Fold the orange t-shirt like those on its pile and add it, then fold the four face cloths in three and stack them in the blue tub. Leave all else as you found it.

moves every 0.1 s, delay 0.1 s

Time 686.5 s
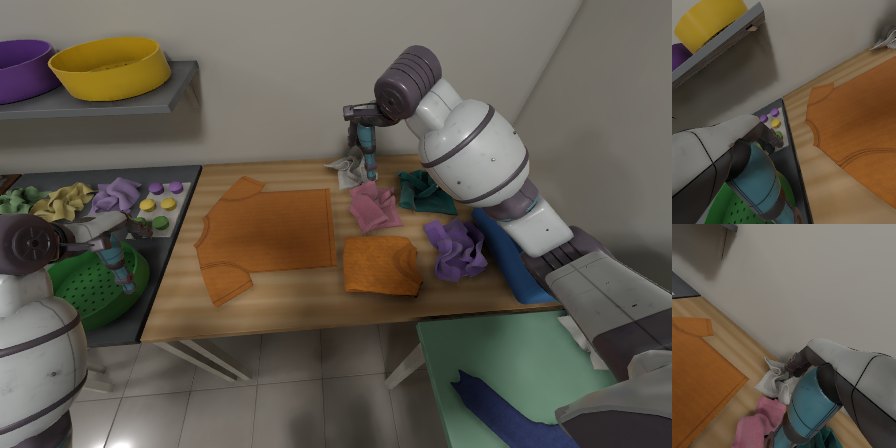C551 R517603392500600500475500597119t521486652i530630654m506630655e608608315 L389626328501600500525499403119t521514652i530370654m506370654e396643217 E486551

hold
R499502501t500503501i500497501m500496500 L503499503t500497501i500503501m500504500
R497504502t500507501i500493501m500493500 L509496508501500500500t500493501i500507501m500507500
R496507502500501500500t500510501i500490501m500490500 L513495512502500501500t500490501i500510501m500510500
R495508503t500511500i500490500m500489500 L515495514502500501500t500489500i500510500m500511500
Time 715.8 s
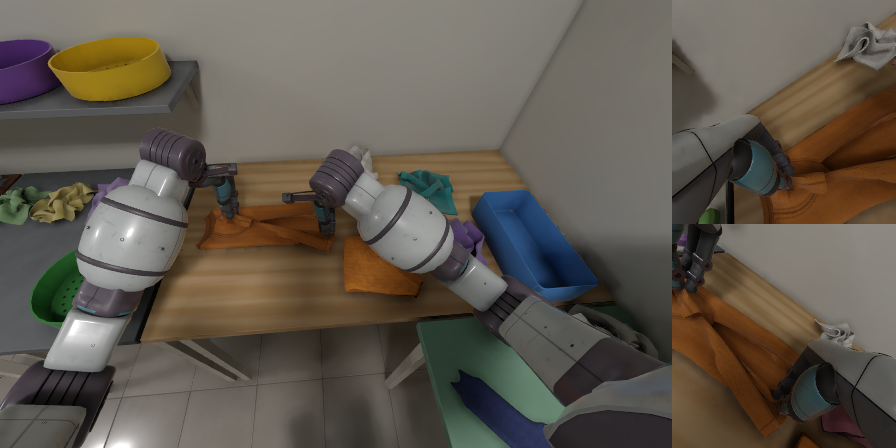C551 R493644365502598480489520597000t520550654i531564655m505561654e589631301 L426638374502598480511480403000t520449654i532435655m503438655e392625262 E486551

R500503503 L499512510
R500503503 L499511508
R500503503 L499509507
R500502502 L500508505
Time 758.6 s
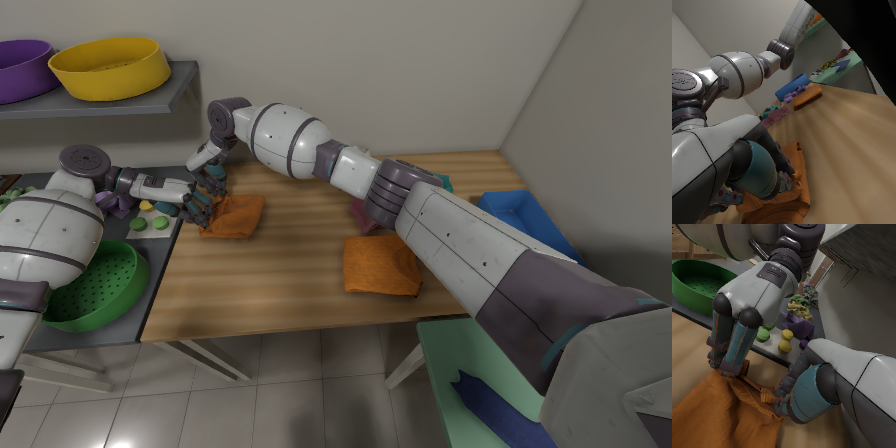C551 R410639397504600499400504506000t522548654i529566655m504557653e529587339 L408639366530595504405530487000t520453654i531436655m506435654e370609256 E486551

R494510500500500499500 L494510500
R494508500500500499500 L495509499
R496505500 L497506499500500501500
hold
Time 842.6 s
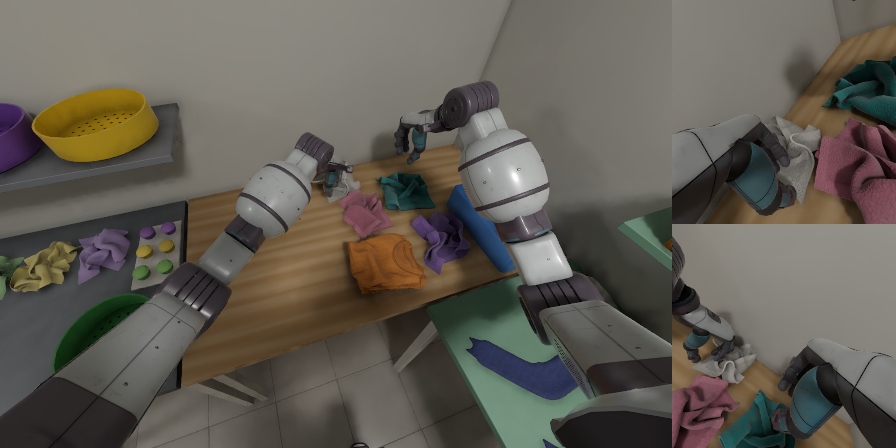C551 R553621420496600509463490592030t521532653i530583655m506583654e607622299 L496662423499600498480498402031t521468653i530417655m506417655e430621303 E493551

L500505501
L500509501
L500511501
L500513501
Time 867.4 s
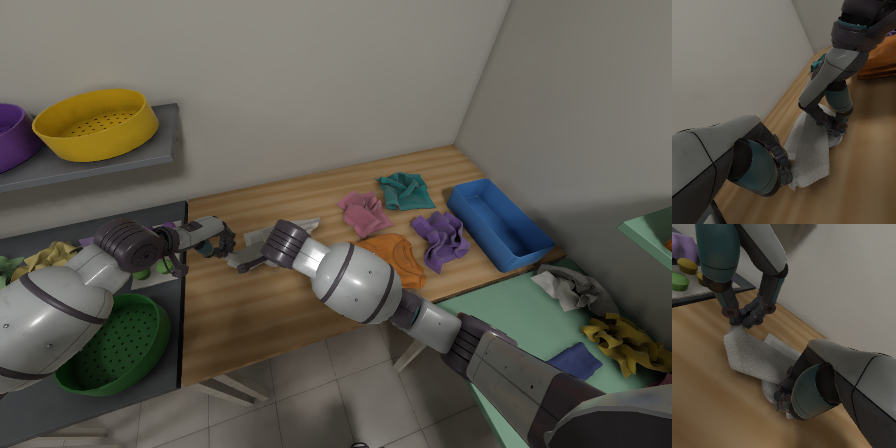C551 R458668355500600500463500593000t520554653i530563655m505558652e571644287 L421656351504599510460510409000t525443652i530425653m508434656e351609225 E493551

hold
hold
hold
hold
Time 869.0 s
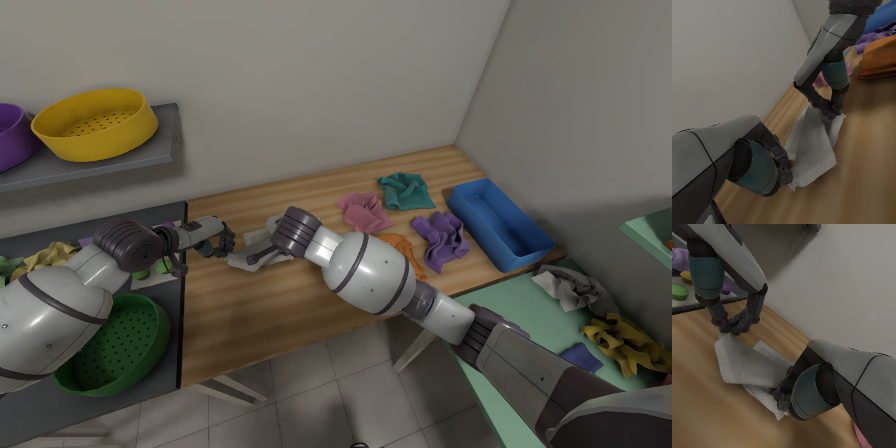C551 R463658357499600503459497591000t520554653i531563655m505558652e577641290 L421656351504599510460510409000t525443652i530425653m508434656e351609224 E493551

hold
hold
hold
hold
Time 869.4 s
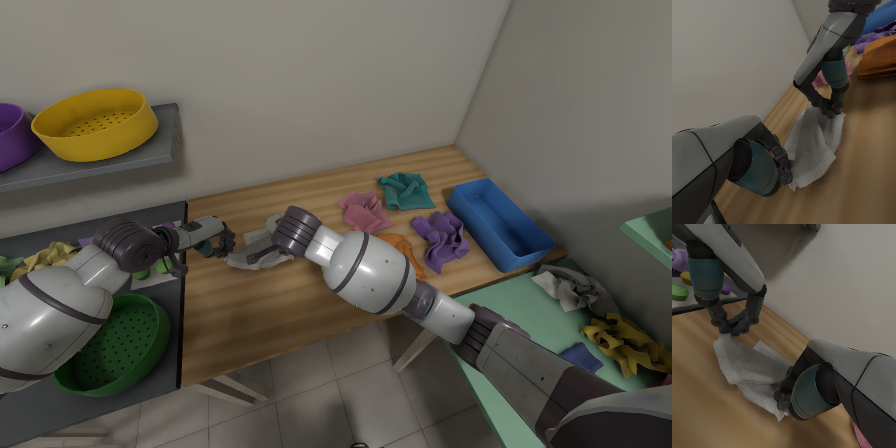C551 R463658357499600503459497591000t520554653i531563655m505558652e577641290 L421656351504599510460510409000t525443652i530425653m508434656e351609224 E493551

hold
R503496502 L501497501
R505492503500499501500 L503493502
R507490504501499501500 L504491503500499500500
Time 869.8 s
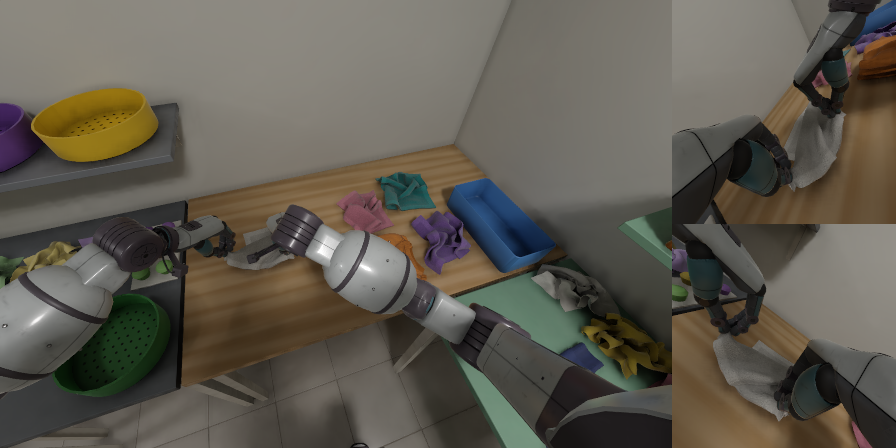C551 R464656357498600503458497591000t520554653i531563655m505558652e578640291 L422654352504599510460510409000t525443652i530425653m508434656e351609225 E493551

R508490504501499500500 L505491504
R509488505501498500500 L505489505500498500500
R509486507 L505487506
R510484508501498501500 L506486507500498499500
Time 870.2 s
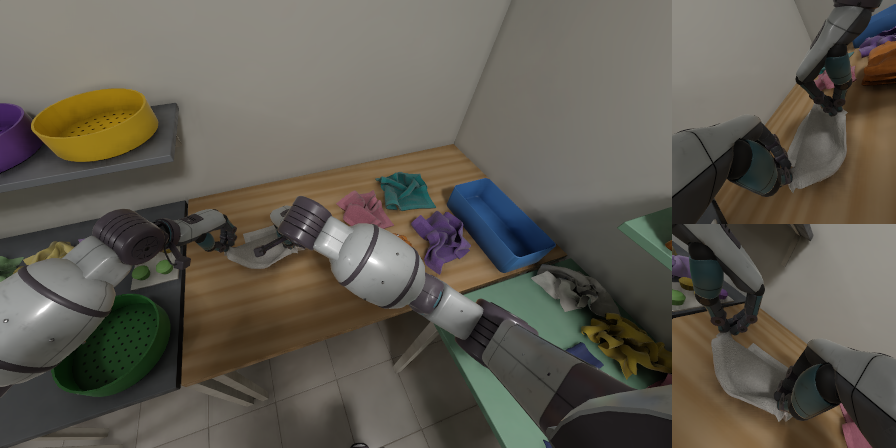C551 R468651360498600504456495590000t520554653i531563655m505558652e581639292 L424650354504599510462510408000t525443652i530425653m508434656e352610228 E493551

R511481509501498501500 L506483508501498499500
R513479510501497501500 L507481509501498500500
R513477511502497501500e513488511 L507479510500497500500
R513476512502497501500e513487511 L508478512500497500500
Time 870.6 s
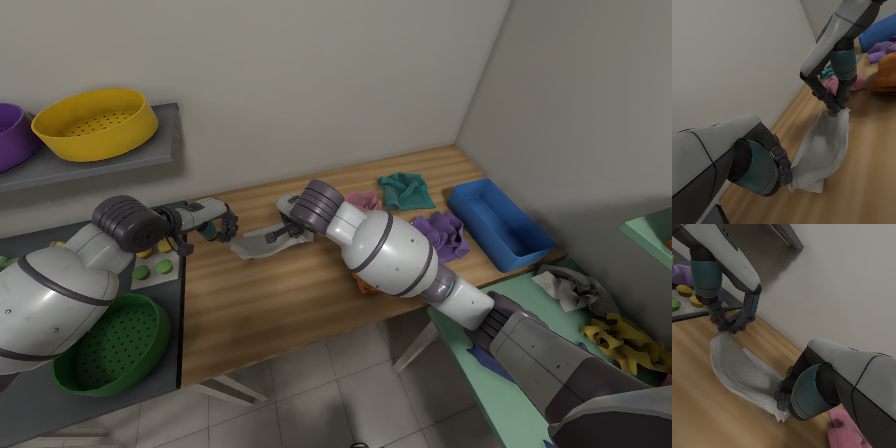C551 R473642364496600507453492588000t520554653i531563655m505558652e585635296 L426642357504599510465511407000t525443652i530425653m508434656e354611233 E493551

R513475514502498501500e512487511 L507477514501497500500
R513474514502498501500 L507475515502497500500
R513474514502497501500 L507475515502497499500
R512473517503498502500 L506474516503497499500
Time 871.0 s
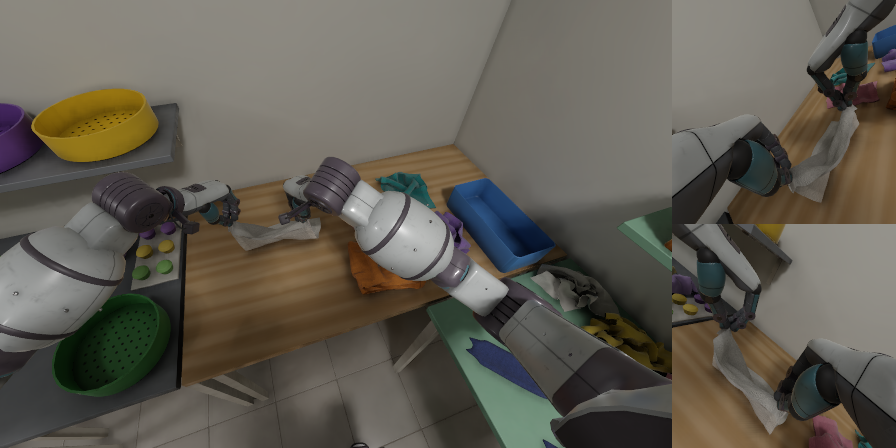C551 R478631370495599510450489586000t520554653i531563655m505558652e590630301 L429632364504599513469513406000t524443652i530425653m508434656e357613242 E493551

R510474519503499503500 L505475517503497499500
R508475521503499503500 L504476518503497499500
R506476522504498502500 L503477518504497499500
R505478521504499502500 L503478518504498499500
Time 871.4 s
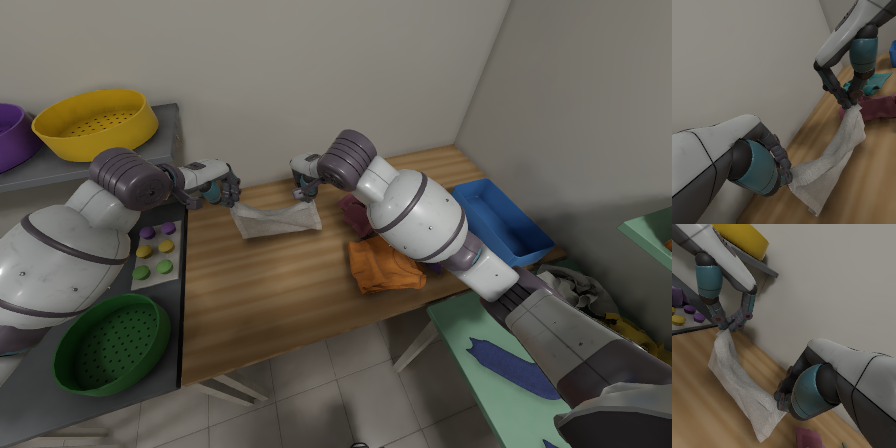C551 R481621379491599515448483584000t520554653i531563655m505558652e592625305 L431622371505598518474518405000t524443652i530425653m508434656e360613250 E493551

R503480519503499502500 L502480517503498500500
R503482518503499502500 L501482515502498500500
R502484518 L501484514502498499500
R502486515502499501500 L501486513503498499500
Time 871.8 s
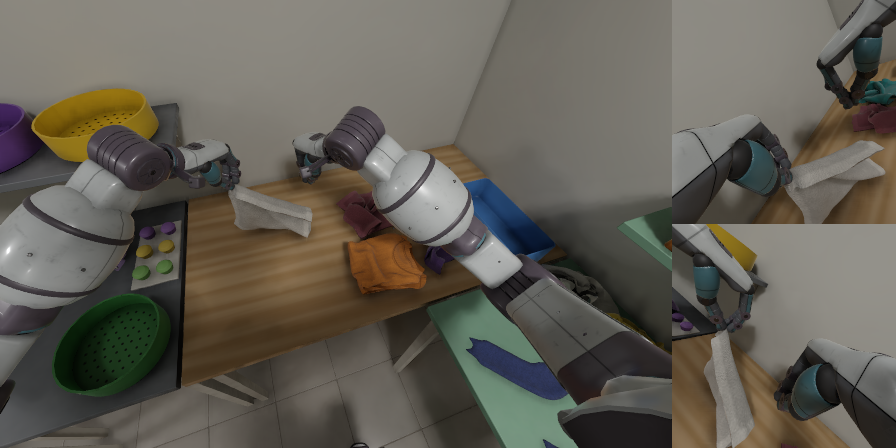C551 R483613387488598518448478583000t520554653i531563655m505558652e592621309 L432614378505598521477522405000t524443652i530425653m508434656e363613257 E493551

R501488513502499501500 L500488511
R501489512502499501500t501498500i499501499m501506502 L501489510502499500500
R500490511502500501500 L501490509502499500500
Ri499501499 L501495505
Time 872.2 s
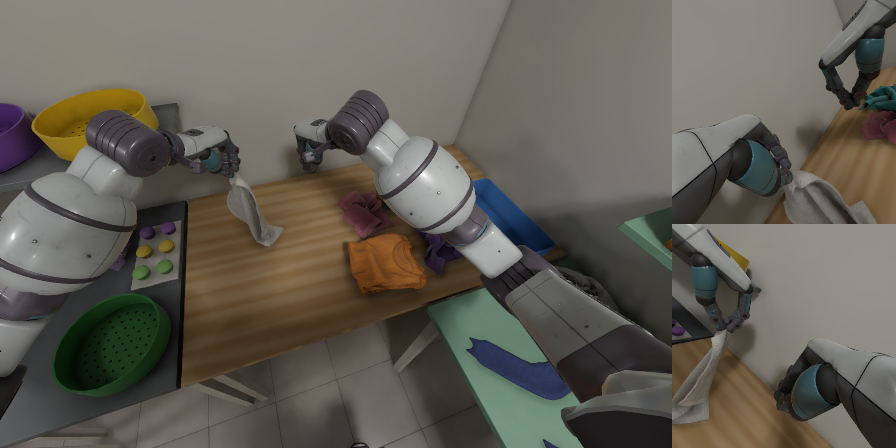C551 R483608392487597520447476581000t521552653i530565655m506561653e592619312 L432609383505597524478524406000t524443652i530425653m508434656e364613261 E493551

R500498502t503517494i499488495m500498499
Rt503521492i499485494m500495497 L499499500
Rt502513495i500490496m500497498
Rt502503499i500496499m500500501
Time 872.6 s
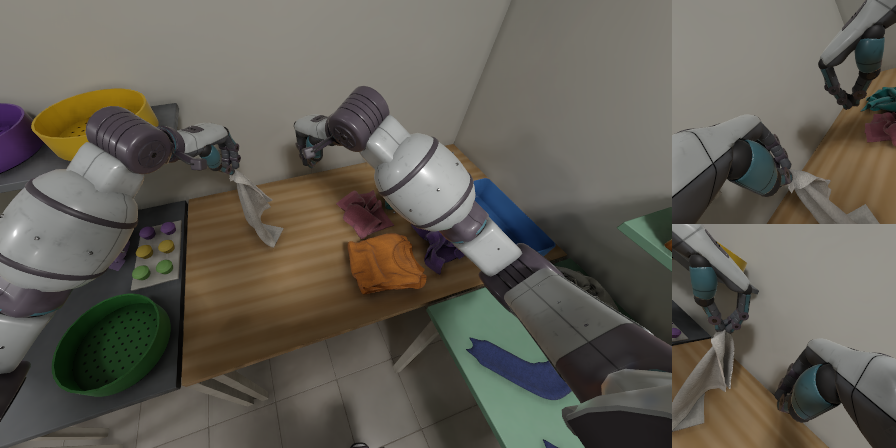C551 R483607392487597521447475581000t520554652i530565655m506562653e591619312 L432608383505597524478525406000t524443652i530425653m508434656e365612261 E493551

Rt501500500i501499500m500501501
hold
Rt501500499m500501500
Ri500499499
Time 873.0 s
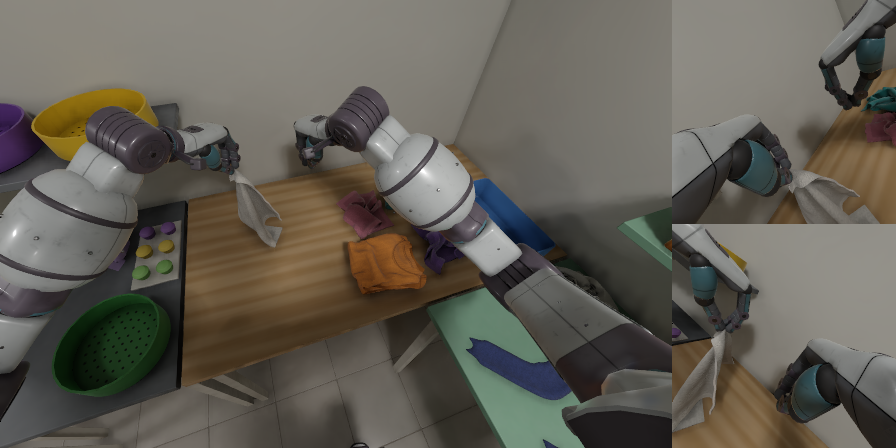C551 R483607392487597521447475581000t520552653i531565655m506563654e591619312 L432608383505597524478525406000t524443652i530425653m508434656e364612261 E493551

Rt501501499
Rt501502499i500498499m500499499
Rm500499500
hold
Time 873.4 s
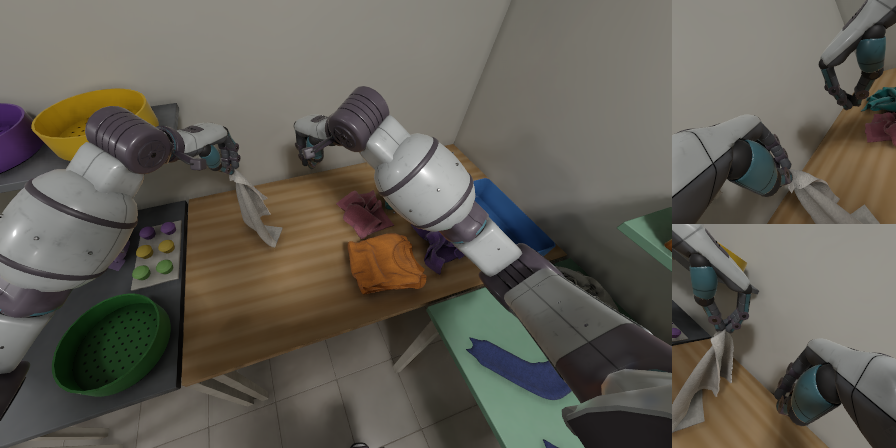C551 R483607392487597521447475581000t520551652i531565654m506563654e591619312 L432608383505597524478525406000t524443652i530425653m508434656e365612261 E493551

hold
R501502500499500500500t501503500 L500500498
R502503499t501499500i500502500m500503500 L500500495499501500500
R503503498499500499500t500489501i500512501m500513501 L500501493499502500500
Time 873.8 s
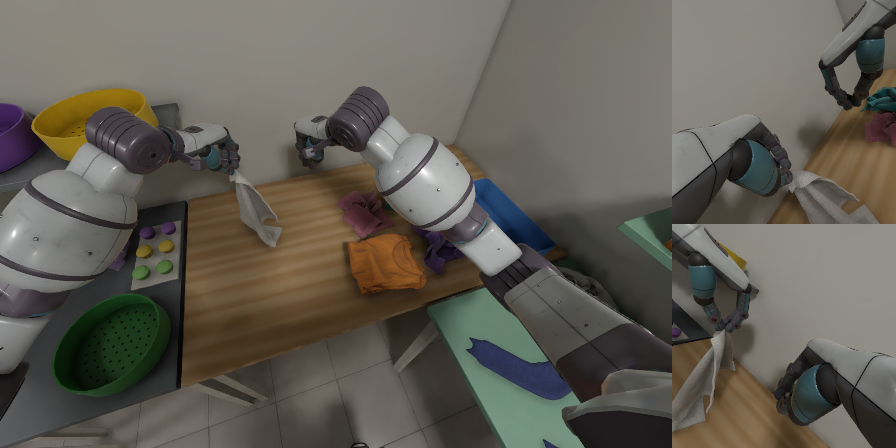C551 R483608392487597520447476582000t520551652i531565654m506564654e592619312 L432609382505597524478524406000t524443652i530425653m508434656e364612261 E493551

R503503497498500499500t500479501i500517502m500518501 L500501492499502500500
R504504497498500499500t500480500i499519500m500514499 L499503490499502500500
R504504497498500498500t500487500m500512500 L499504489499502500500
R504505497498500498500m500507500 L498505488498503500500
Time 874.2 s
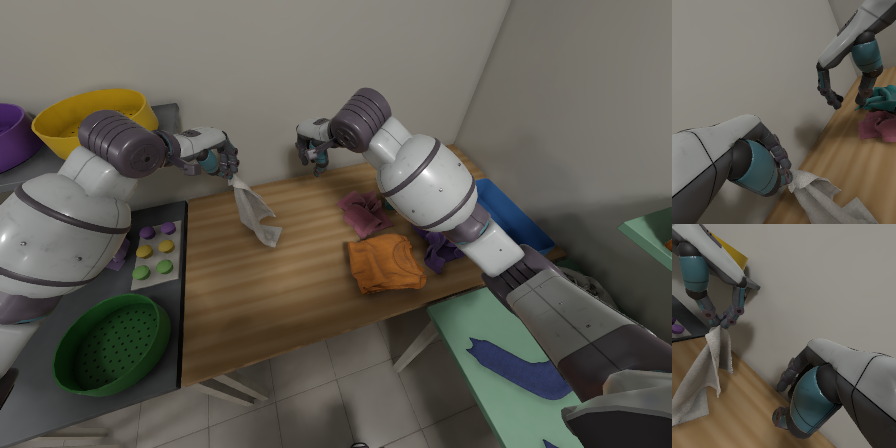C551 R485610391489598518447479582032t520531653i530585655m506582654e593619311 L432610378506597522475523406000t524443652i530425653m508434656e362612257 E493551

R504506496497500498500t501499500 L497505486498503500500
R505507496497500498500i499500500 L496507484498503501500
R506507495497500498500i500499500 L495510481498504501500
R507508494497500499500 L493513479498504500500
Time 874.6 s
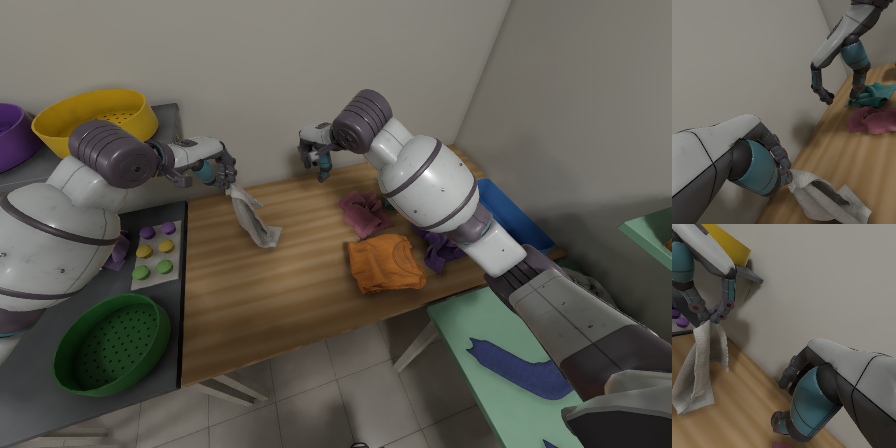C551 R487612389491599514446484583036t521529653i530587655m506586655e594619311 L430613371506598520470520407000t524443652i530425653m508434656e358610251 E493551

R508510493497500499500 L492518476498504500500
R509511492498500498500 L490525473498504501500
R510511492498500498500 L487531471498505501500
R509512491 L486536471497505500500
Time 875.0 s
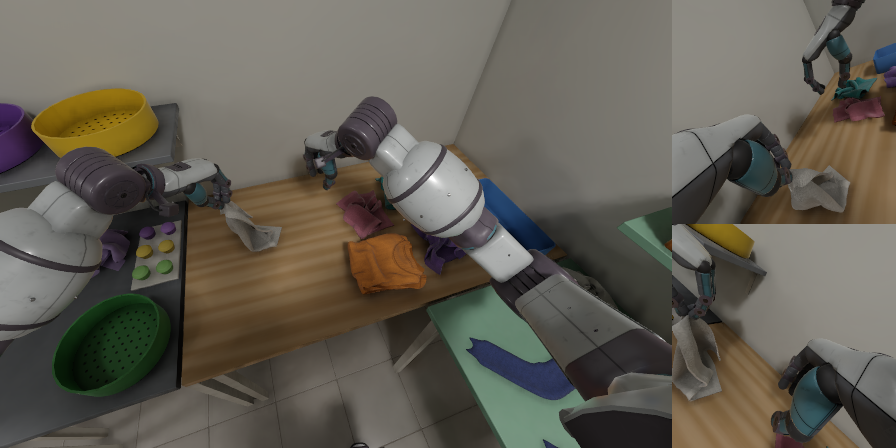C551 R491617386493599510446488583036t521529653i530586655m506586655e597620308 L426623360506598517464518408000t525443652i530425653m508434656e352607237 E493551

R508513491498500499500e511501493 L487537472497505500500
R507513490498499498500 L488535475498504501500
R506511491498498499500 L489532478499504501500
R505511490498498499500 L491530480498503501500
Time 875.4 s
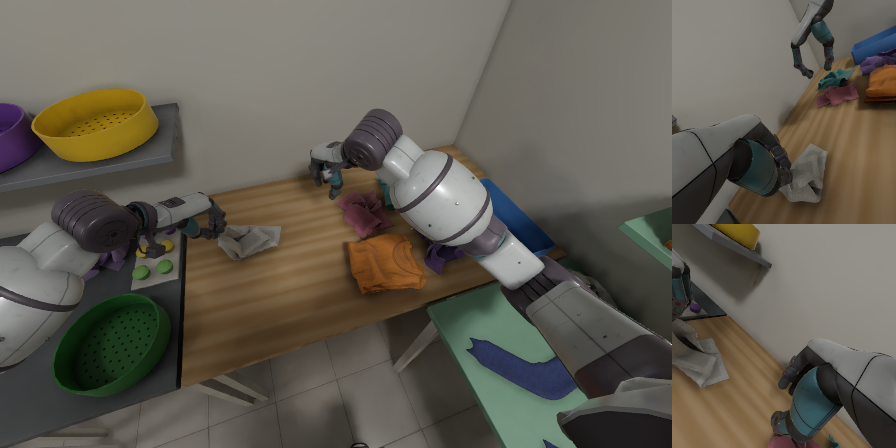C551 R494622382495600508445490583036t521529653i530586655m506586655e602620305 L421637349506599514458515410000t525443652i530425653m508434656e347603223 E493551

R505511491 L492528482498503500500
R504510491499499499500 L493525485499503500500
R504510492498499499500 L494523487500503501500
R504508493 L494521489500502501500
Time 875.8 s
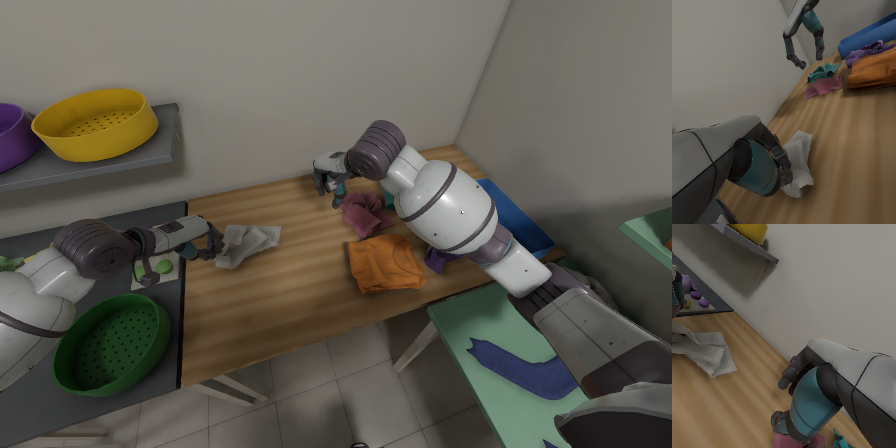C551 R496626378496600506443493582036t521529653i530586655m506586655e604621302 L418648342506599512454513412000t525443652i530425653m508434656e345600215 E493551

R503508494499499499500 L495519490499502500500
R503507494 L496517491499502500500
R502506495499499500500 L497514493499502500500
R502505496499499500500 L497513494
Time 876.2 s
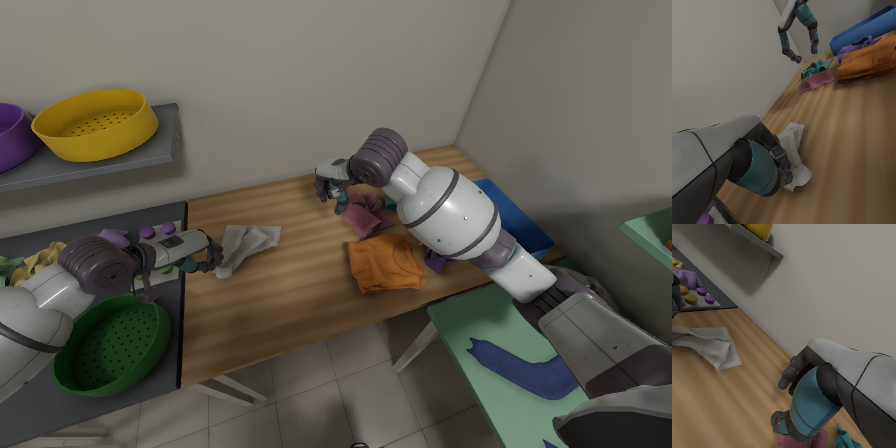C551 R497629375497600505442494581036t521529653i530586655m506586655e606622300 L416655339506599511452512413000t525443652i530425653m508434656e344598212 E493551

R502504496 L498511495500501500500
R502503497 L498507497
hold
L500500500
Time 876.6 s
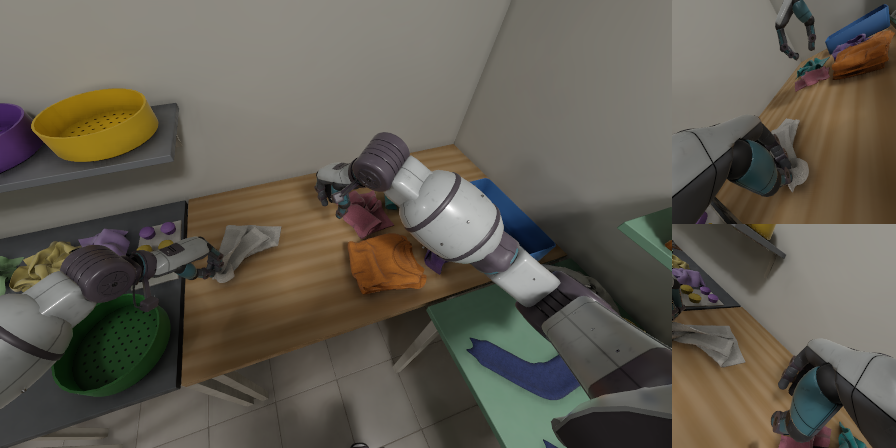C551 R498631374497600504442495581036t521529653i530586655m506586655e607622299 L415658337506599511451513414000t525443652i530425653m508434656e344597211 E493551

hold
L500500501
L501496502
L502492504
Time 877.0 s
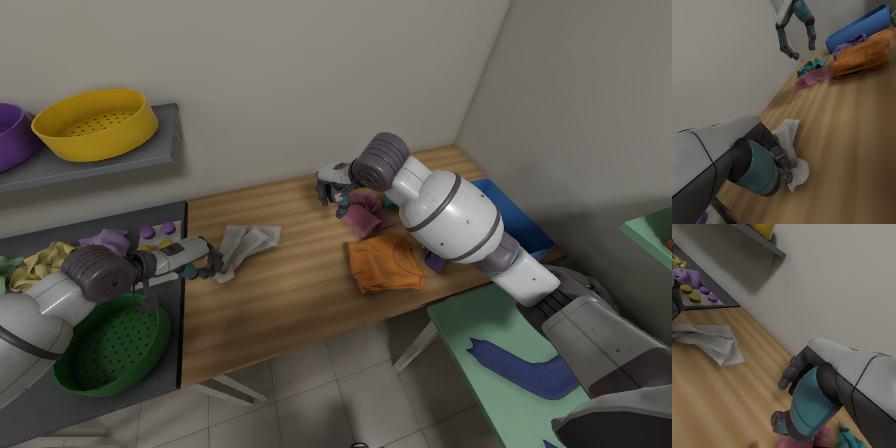C551 R498631374497600504442495581036t521529653i530586655m506586655e607623299 L416658337506599511451512414000t525443652i530425653m508434656e344598211 E493551

L503488505
L503487506501499500500
L503486507
L504485507501499499500
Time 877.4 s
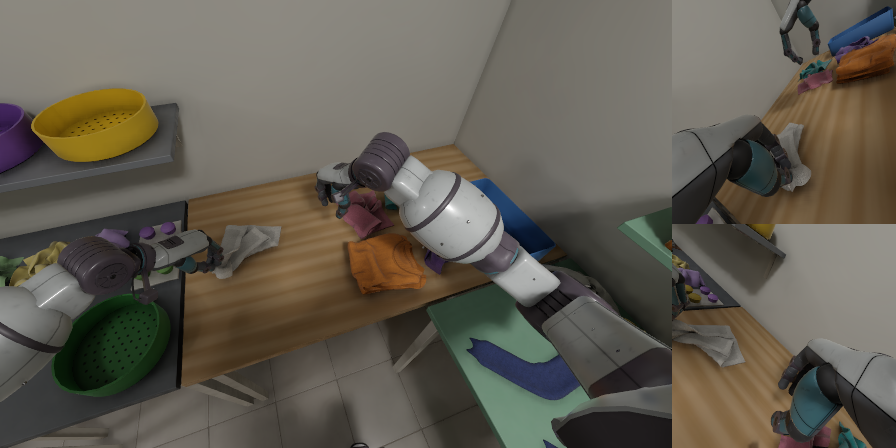C551 R498631374497600504442495581036t521529653i530586655m506586655e607623299 L417653340506599512452513414000t525443652i530425653m508434656e344598213 E493551

L505482508
L506479509502499499500
L507476511502499499500
L508474511502499499500
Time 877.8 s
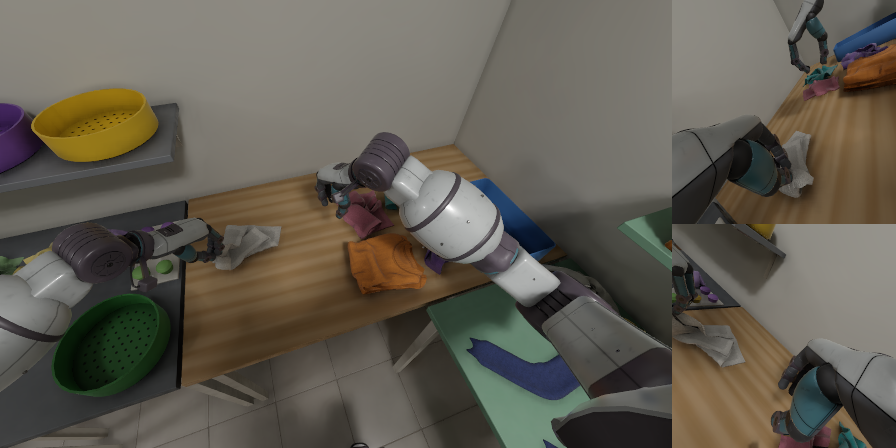C551 R498631374497600504442495581036t521529653i530586655m506586655e607623299 L419644344507599514453516413000t525443652i530425653m508434656e344599217 E493551

L509472511502499499500
L510469511502499499500
L512467512502499499500
L513465512502498499500
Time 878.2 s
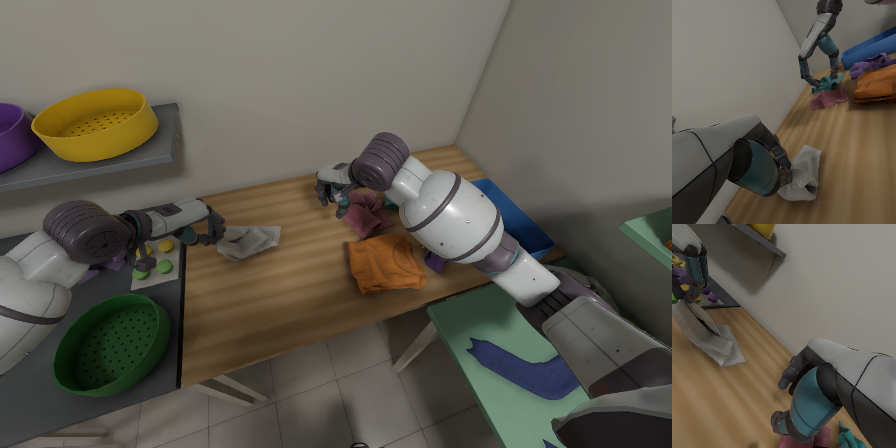C551 R498631374497600504442495581036t521529653i530586655m506586655e607622299 L423631349508598517454519413000t525443652i530425653m508434656e345600223 E493551

L513464511503498498500
L514463511503498498500
L514464510503497498500
L515464510504497498500
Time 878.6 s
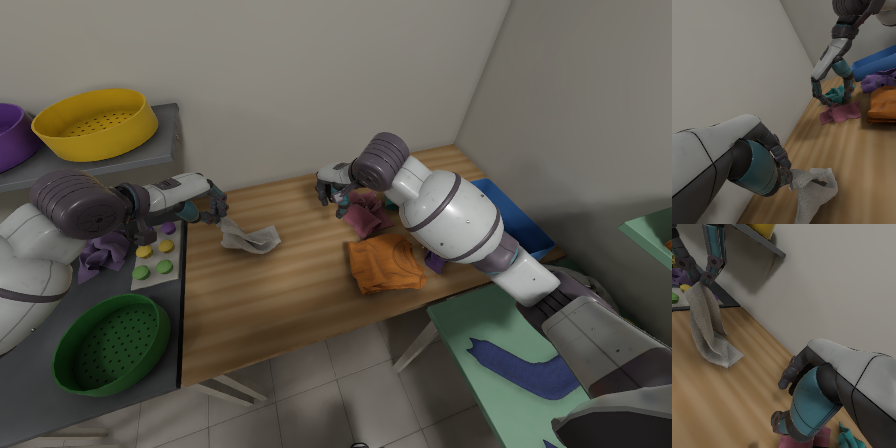C551 R498631374497600504442495581036t521529653i530586655m506586655e607622299 L429616354510597521458523412000t525443652i530424653m508434656e348602232 E493551

L514466510504497498500
L514467509504498498500
L513469508503498499500
L512471508503498499500
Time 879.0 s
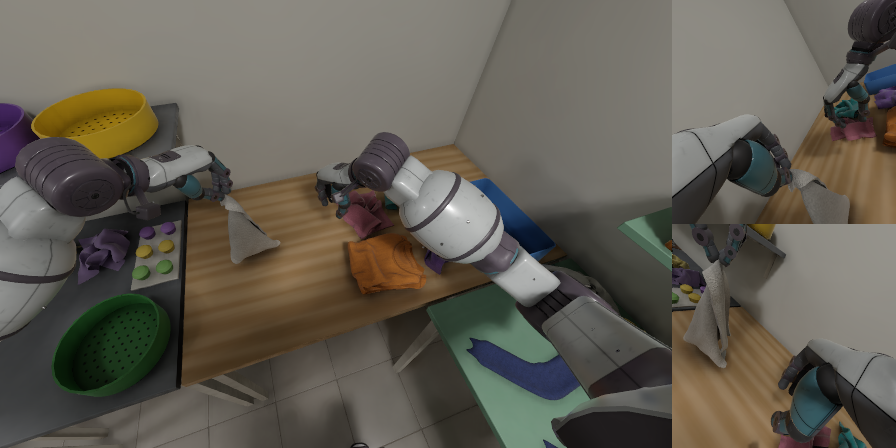C551 R498631374497600504442495581036t521529653i530586655m506586655e607622299 L435602358511596527462529412000t525443652i530424653m508434656e351604241 E493551

L511474507503498499500
L510477506502499499500
L509480504502499499500
L508481504502499499500
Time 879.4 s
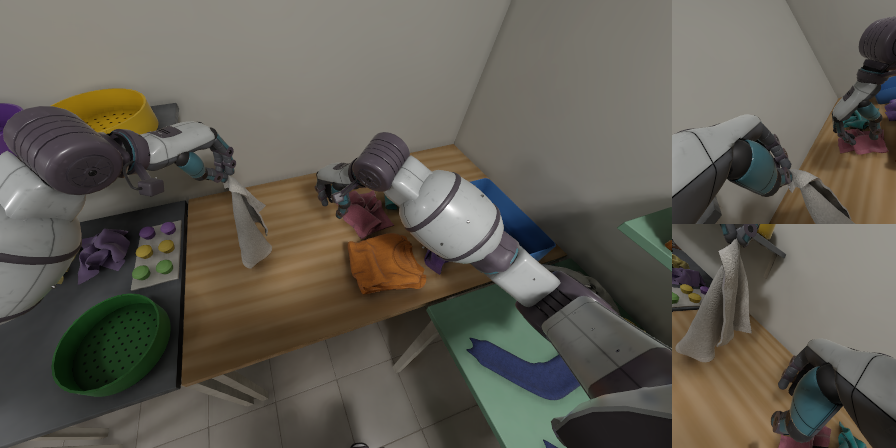C551 R498631374497600504442495581036t521529653i530586655m506586655e607622299 L439592360512595530464532412000t525443652i530424653m508434656e353604250 E493551

L508483504502499499500
L507485503
L504492502501499500500
hold
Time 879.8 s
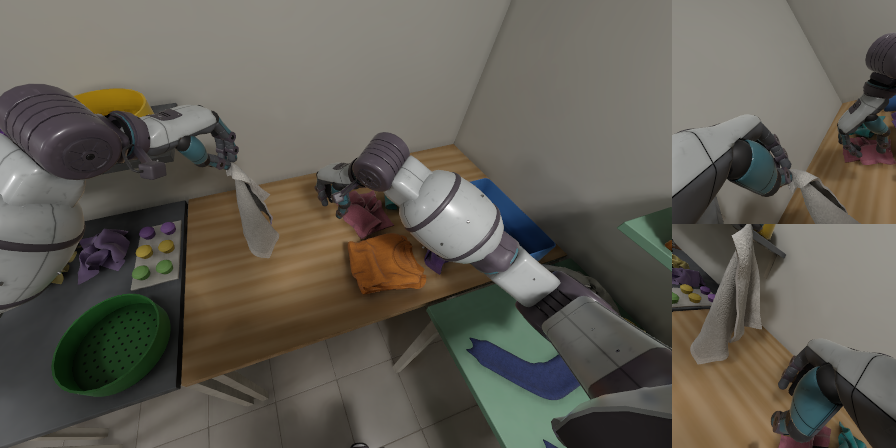C551 R498631374497600504442495581036t521529653i530586655m506586655e607622299 L442586362512594532466534413000t525443652i530424653m508434656e355604255 E493551

L500500500
hold
hold
hold
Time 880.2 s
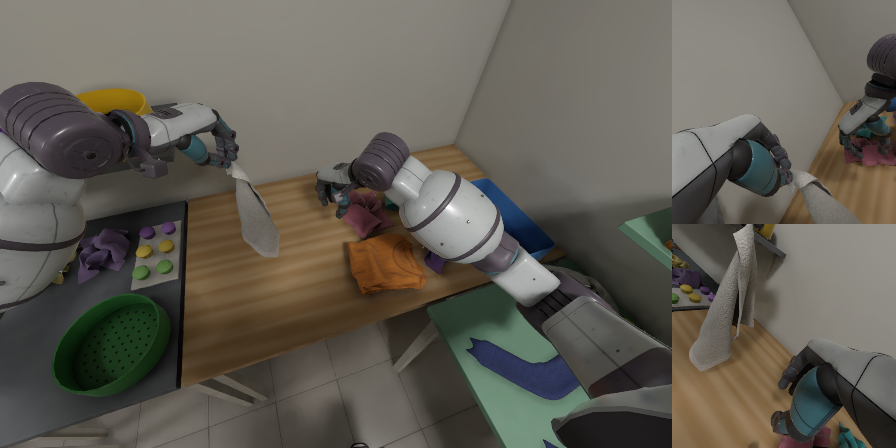C551 R498631374497600504442495581036t521529653i530586655m506586655e607622299 L442586362512594532466535413000t525443652i530424653m508434656e355604255 E493551

hold
hold
hold
hold
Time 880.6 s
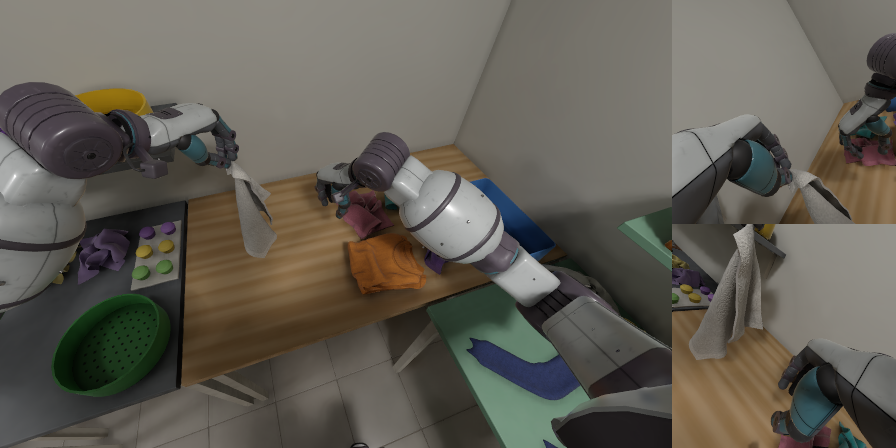C551 R498631374497600504442495581036t521529653i530586655m506586655e607622299 L442586362512594532466535413000t525443652i530424653m508434656e355604255 E493551

hold
hold
hold
hold
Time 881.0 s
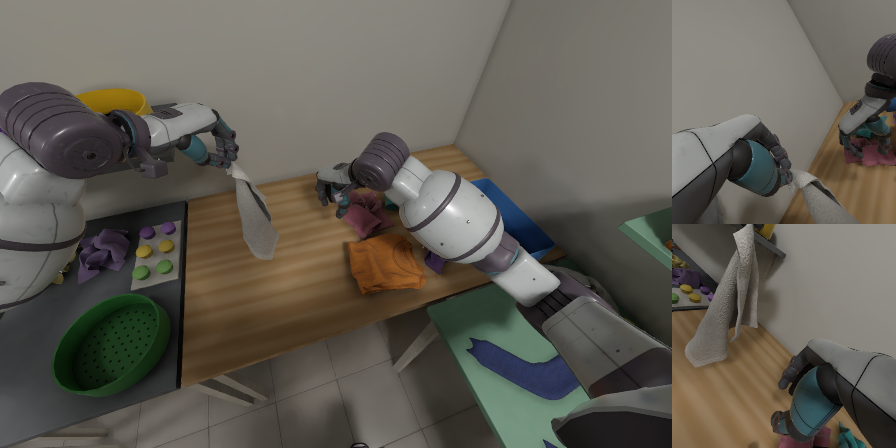C551 R498631374497600504442495581036t521529653i530586655m506586655e607622299 L442586362512594532466535413000t525443652i530424653m508434656e355604255 E493551

hold
hold
hold
hold
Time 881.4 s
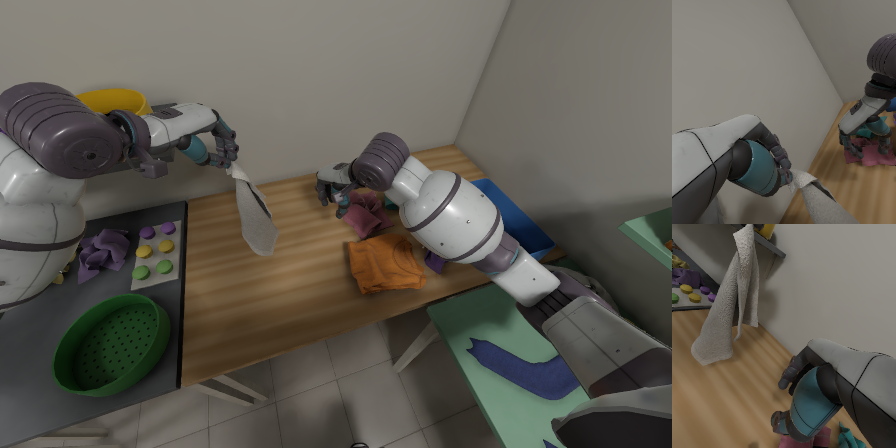C551 R498631374497600504442495581036t521529653i530586655m506586655e607622299 L442586362512594532466535413000t525443652i530424653m508434656e355604255 E493551

hold
hold
hold
hold
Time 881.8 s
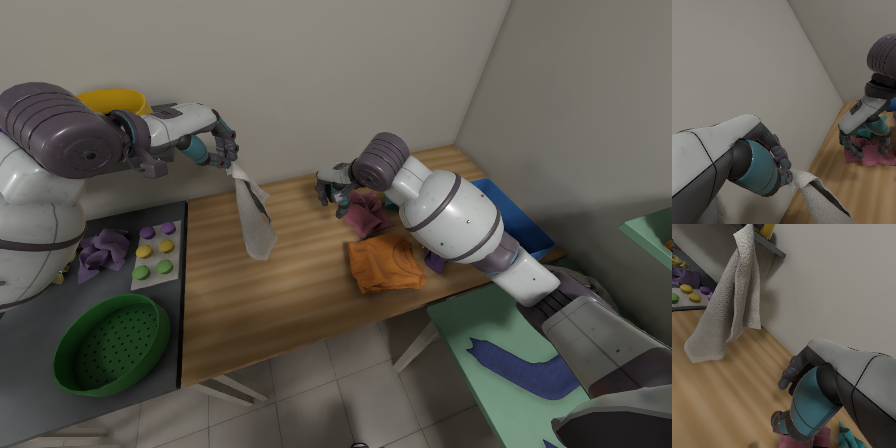C551 R498631374497600504442495581036t521529653i530586655m506586655e607622299 L442586362512594532466535413000t525443652i530424653m508434656e355604255 E493551

hold
hold
hold
hold
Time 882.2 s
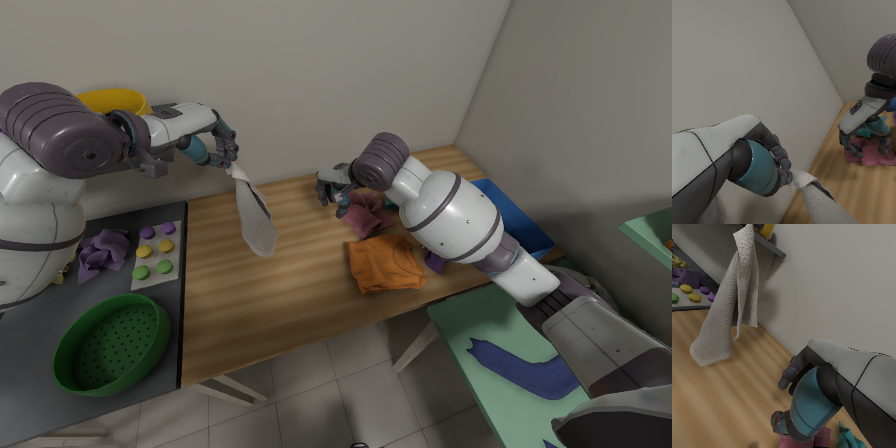C551 R498631374497600504442495581036t521529653i530586655m506586655e607622299 L442586362512594532466535413000t525443652i530424653m508434656e355604255 E493551

hold
hold
hold
hold
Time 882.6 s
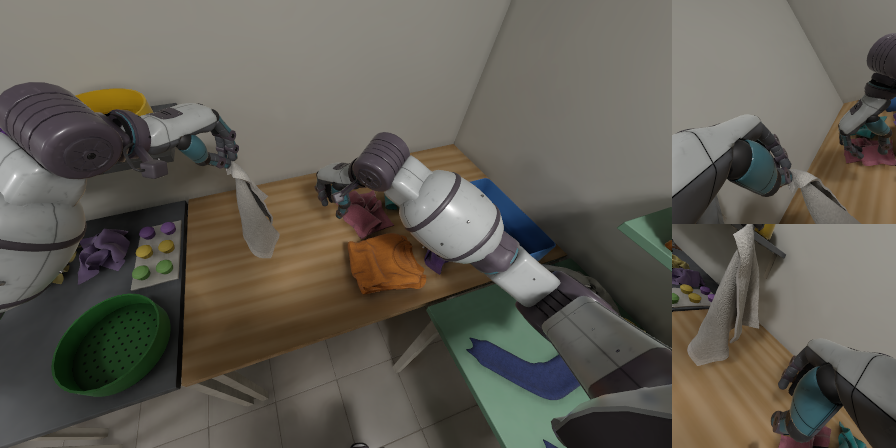C551 R498631374497600504442495581036t521529653i530586655m506586655e607622299 L442586362512594532466535413000t525443652i530424653m508434656e355604255 E493551

hold
hold
hold
hold
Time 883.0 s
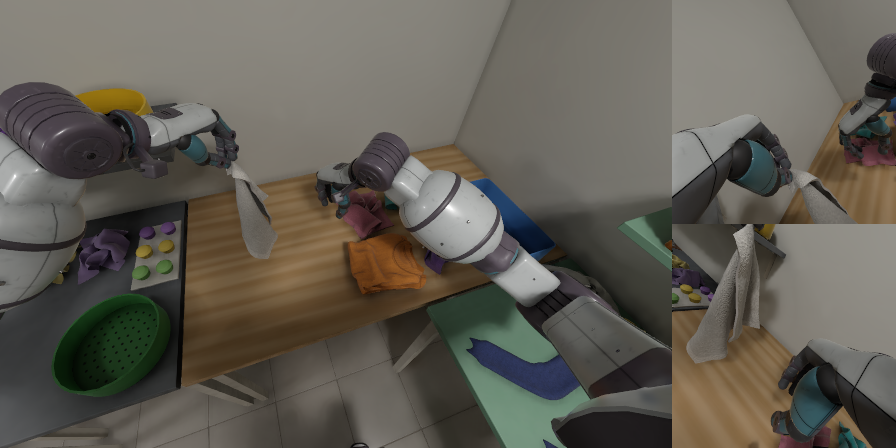C551 R498631374497600504442495581036t521529653i530586655m506586655e607622299 L442586362512594532466535413000t525443652i530424653m508434656e355604255 E493551

hold
hold
hold
hold
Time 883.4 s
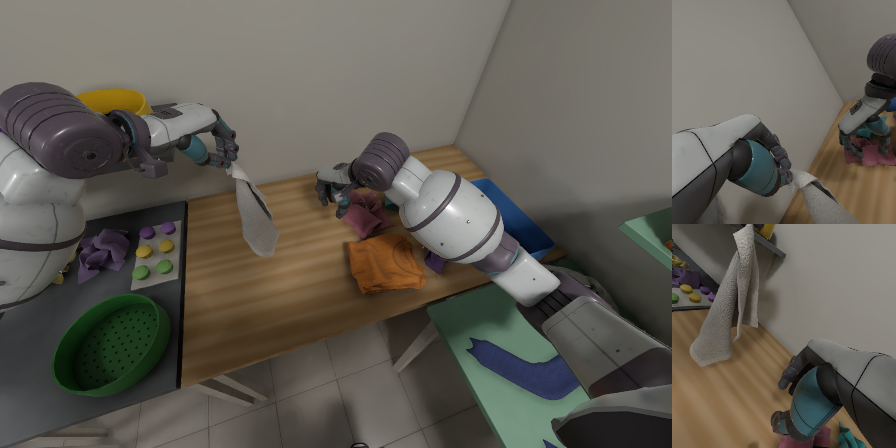C551 R498631374497600504442495581036t521529653i530586655m506586655e607622299 L442586362512594532466535413000t525443652i530424653m508434656e355604255 E493551

hold
hold
hold
hold
